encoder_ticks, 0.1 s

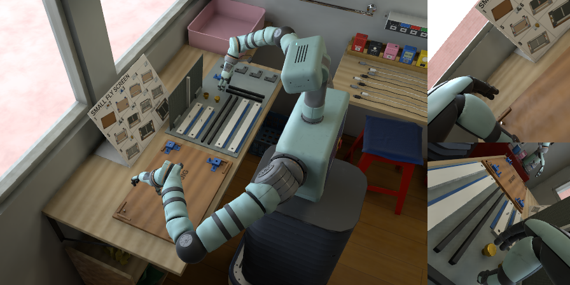R joints 77 69 -116 54 -29 73 37, 501 -441 84, 10 -1 -99, 10 100 0, 46, tips 13 10 105, 18 68 105, 3 69 105. L joints 44 65 -49 114 55 -76 85, 514 255 130, 10 -1 -99, -99 0 -10, 81, tips 13 10 103, 18 -89 104, 3 -90 105. Torso joints 286. Base. Camera -77 958 1384, 28 -60 -75, -91 -41 0
2930,2838,733,2664,1713,2878,2467,46,13,10,105,18,68,105,3,69,105,2546,2784,1493,3347,2670,1186,3010,81,13,10,103,18,-89,104,3,-90,105,286,0,0,2048

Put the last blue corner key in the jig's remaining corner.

2914,2819,737,2620,1714,2907,2447,46,12,10,105,18,68,105,3,69,105,2557,2770,1487,3337,2673,1173,3012,81,13,10,103,18,-89,104,3,-90,105,286,15,-27,2048
